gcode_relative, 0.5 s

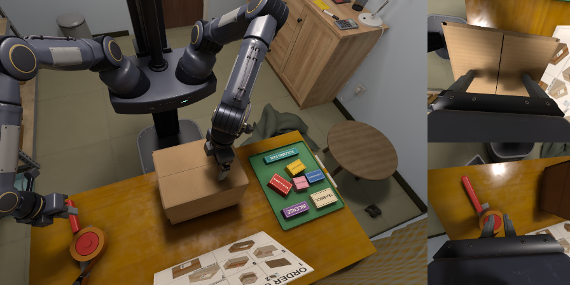R 534 -404 180, -3 27 -96, 5 96 27, 20. L 529 69 237, 1 -9 -100, 100 1 1, 109. Base. Camera 838 -96 918, -47 23 -85, 34 94 7

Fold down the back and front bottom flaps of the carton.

T1 G91 G1 X-7.0 Y-40.1 Z-44.5 A-13.3 B-1.8 C11.8 S19.9
T2 G91 G1 X0.0 Y0.0 Z0.0 A0.0 B0.0 C0.0 S110.0
